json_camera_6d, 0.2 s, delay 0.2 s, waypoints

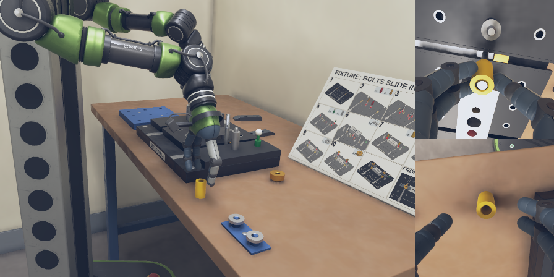R -13 74 842, -5 94 33, -46 -31 83, 70, tips 0 -44 145, 12 43 147, -12 43 147. L -35 -127 1207, -7 95 30, 85 -10 52, 14, tips 0 16 145, 12 -16 146, -12 -15 147. Base. Camera 413, 5 -94 -33
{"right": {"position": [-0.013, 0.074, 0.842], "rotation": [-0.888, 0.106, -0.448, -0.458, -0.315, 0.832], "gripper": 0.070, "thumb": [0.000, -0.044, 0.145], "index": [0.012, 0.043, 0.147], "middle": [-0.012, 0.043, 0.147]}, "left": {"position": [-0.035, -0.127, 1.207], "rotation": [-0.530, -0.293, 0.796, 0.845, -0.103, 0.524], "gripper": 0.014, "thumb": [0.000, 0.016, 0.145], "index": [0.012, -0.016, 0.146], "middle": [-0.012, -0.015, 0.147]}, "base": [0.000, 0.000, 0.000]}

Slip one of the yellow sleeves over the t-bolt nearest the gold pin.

{"right": {"position": [-0.013, 0.074, 0.841], "rotation": [-0.884, 0.111, -0.454, -0.465, -0.313, 0.828], "gripper": 0.071, "thumb": [0.000, -0.045, 0.145], "index": [0.012, 0.043, 0.147], "middle": [-0.012, 0.043, 0.147]}, "left": {"position": [-0.037, -0.087, 1.221], "rotation": [-0.529, -0.295, 0.795, 0.846, -0.113, 0.521], "gripper": 0.000, "thumb": [0.000, 0.009, 0.143], "index": [0.012, -0.010, 0.144], "middle": [-0.012, -0.008, 0.144]}, "base": [0.000, 0.000, -0.001]}
